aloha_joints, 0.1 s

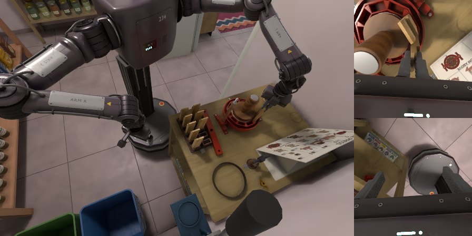R joints 110 69 -129 130 -70 -8 -149, 335 -273 877, 0 0 -100, -89 -45 0, 110. L joints 107 25 -134 56 -67 32 -132, 632 299 947, 0 1 -100, 96 28 1, 8. Torso joints 732. Base. Camera 636 -368 1618, -32 36 -87, 67 74 6
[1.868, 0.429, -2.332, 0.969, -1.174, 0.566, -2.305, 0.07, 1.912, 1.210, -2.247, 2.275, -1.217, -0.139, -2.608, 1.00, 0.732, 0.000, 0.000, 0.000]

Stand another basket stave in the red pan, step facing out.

[1.853, 0.420, -2.337, 0.950, -1.172, 0.576, -2.311, 0.00, 1.911, 1.210, -2.247, 2.275, -1.217, -0.139, -2.609, 1.00, 0.732, 0.000, 0.000, 0.000]
